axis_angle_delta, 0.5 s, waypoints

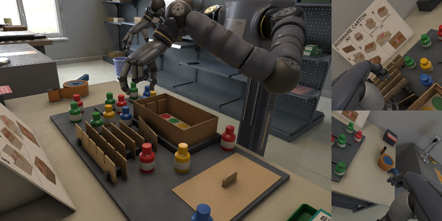R 472 -246 191, 0 0 -100, 100 0 0, 96, tips 15 -12 123, 21 106 124, 4 106 125, -13 107 122, -28 104 102. L 627 242 171, 3 1 -100, -100 -7 -3, 56, tips 15 -10 124, 24 -80 125, 6 -84 125, -10 -40 66, -22 -39 60. Base. Camera 824 847 386, -38 -83 -41, -91 41 3

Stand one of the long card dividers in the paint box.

right position: 0.0 0.0 0.0
left position: 10.0 4.5 -3.4; rotation: 0.07 -0.46 0.88 7.6; gripper: 1.8; thumb: 0.0 -2.0 0.0; index: 0.0 1.8 0.0; middle: 0.0 2.3 0.0; ring: 0.0 0.1 0.0; little: 0.0 0.0 0.0
base: 0.0 0.0 0.0
